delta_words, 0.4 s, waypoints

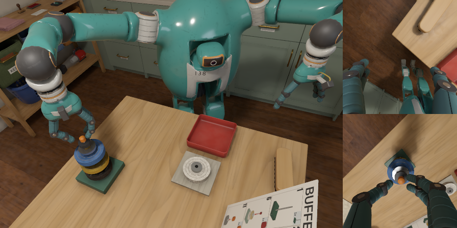R -299 477 414, 1 100 0, 88 -1 47, 28, tips 0 -23 145, 12 22 146, -12 22 146. L 380 540 569, 0 100 0, -98 0 -22, 126, tips 0 75 145, 12 -74 147, -12 -74 147. Base. Camera 690, -6 71 71, 100 8 0

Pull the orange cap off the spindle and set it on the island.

R down 11 tipaway 0 close 5t500503500i500498500m500498500 L right 0 B500500500
